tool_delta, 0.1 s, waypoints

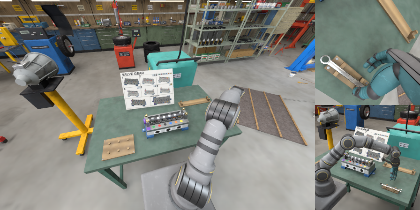R 429 566 448, 17 85 -50, -11 52 85, 45, tips 13 11 104, 20 68 105, 5 68 105. Base. Camera 652, 0 70 72, 100 0 0

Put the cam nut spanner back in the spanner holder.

R499493483500500500501t500501500i500499500m500500500 B500501500
